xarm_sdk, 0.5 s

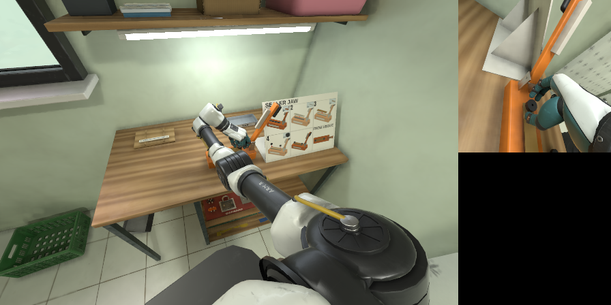R 520 -425 885, -10 -11 -99, -66 -73 15, 31, tips 15 24 124, 24 70 125, 7 70 125, -10 40 66, -21 39 59. Base. Head -34 45. Camera 78 -49 1449, 56 -39 -73, -56 -83 2
arm.set_servo_cartesian([520.1, -424.8, 884.5, 171.3, 0.0, -42.2])
arm.set_gripper_position(274)
arm.move_thumb(15.1, 24.0, 124.1)
arm.move_index(24.1, 69.7, 125.2)
arm.move_middle(6.6, 70.2, 124.9)
arm.move_ring(-10.0, 39.9, 65.6)
arm.move_little(-21.5, 39.1, 59.4)
base.move(0.0, 0.0, 0.0)
head.move(-34.1, 45.1)

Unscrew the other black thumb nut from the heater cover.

arm.set_servo_cartesian([520.2, -425.0, 885.0, 171.4, 0.1, -40.6])
arm.set_gripper_position(193)
arm.move_thumb(15.1, 28.0, 124.1)
arm.move_index(24.1, 64.7, 125.2)
arm.move_middle(6.6, 66.1, 124.9)
arm.move_ring(-10.0, 39.9, 65.8)
arm.move_little(-20.9, 38.9, 59.2)
head.move(-33.9, 45.1)
